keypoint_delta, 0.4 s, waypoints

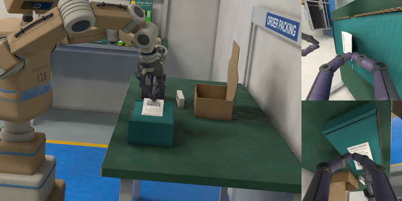R 40 396 1547, 17 93 33, -89 0 46, 0, tips 0 -7 145, 0 7 146. L 48 446 1692, -4 58 -81, 2 81 58, 0, tips 0 7 145, 0 -5 146. Base. Camera 1347, 2 26 97, 100 -8 0

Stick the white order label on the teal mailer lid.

R502531541505499499497499503t500502499i500497498 L500500500t500503500i500497500 B500500500
